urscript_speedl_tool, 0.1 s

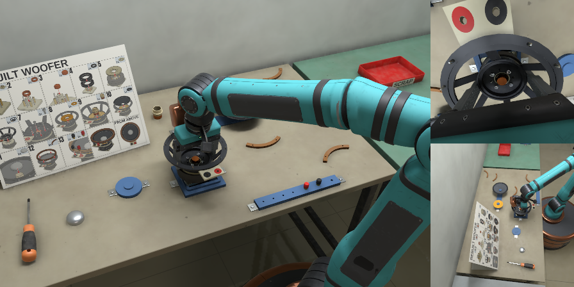R -31 826 879, -6 99 9, -88 -1 -48, 95. Camera 901, 2 66 75, 100 -3 0

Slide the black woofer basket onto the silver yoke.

speedl(in_tool([0.001, -0.009, -0.010, 0.07, -0.06, 0.08]), a=5)
rq_move(58)
